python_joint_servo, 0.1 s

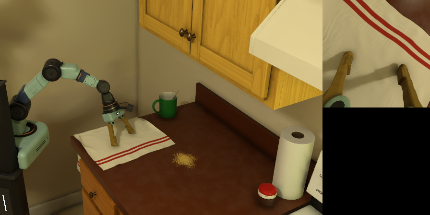R joints 72 35 86 -21 42 -130, 134 -407 930, -13 -39 -91, -95 32 0, 100. Torso joints 687. Camera -1363 -935 1962, 85 21 -49, 25 -97 2
arm.servo_j([1.257, 0.603, 1.495, -0.374, 0.735, -2.264])
arm.gripper.move(0.100)
torso.move(0.687)

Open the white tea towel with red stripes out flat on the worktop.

arm.servo_j([1.258, 0.603, 1.503, -0.377, 0.727, -2.260])
